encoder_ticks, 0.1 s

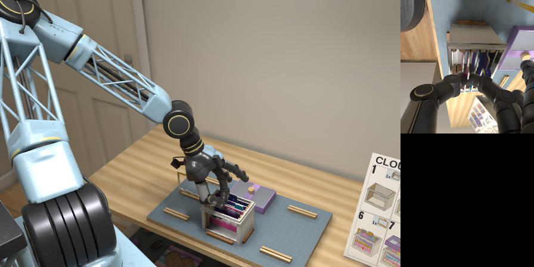R joints -80 55 -65 135 -112 -27 128, 530 115 940, 24 -31 -92, 93 34 13, 0, tips 0 -10 175, 30 98 175, 0 8 178, -30 98 175. Torso joints 575. Base. Camera -124 -613 1767, 54 66 -53, 76 -65 -4
1137,2669,1311,3579,770,1741,3499,0,0,-10,175,30,98,175,0,8,178,-30,98,175,575,0,0,2048

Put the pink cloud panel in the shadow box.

1142,2668,1317,3579,777,1746,3493,0,0,10,164,30,99,175,0,-25,159,-30,99,175,575,0,0,2048
